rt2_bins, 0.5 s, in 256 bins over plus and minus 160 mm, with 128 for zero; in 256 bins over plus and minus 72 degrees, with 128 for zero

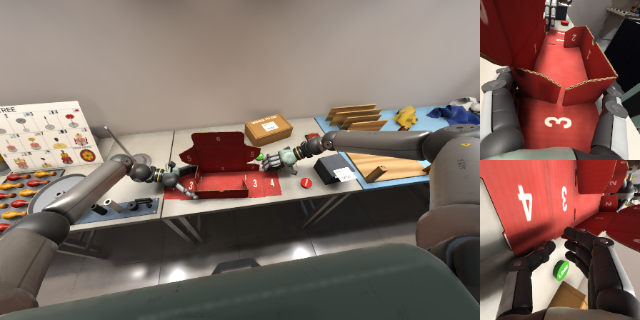R 551 -208 34, 7 79 -61, 6 61 79, 14, tips 0 -16 145, 23 15 147, 0 15 147, -23 15 147. L 524 118 36, -11 -94 -33, -99 10 4, 126, tips 0 80 143, 23 -73 147, 0 -75 145, -23 -75 146. Base. Head -9 52. Camera 129 -12 662, 61 -9 -79, -15 -99 0

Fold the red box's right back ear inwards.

0 136 157 126 128 128 128 226 128 128 128 128 128 128 128 128 128 128 128 128 128 128 128 128 128 128 8 128 127 128 128 125 127 128 133 130 128 126 127 128 128 128 128 128
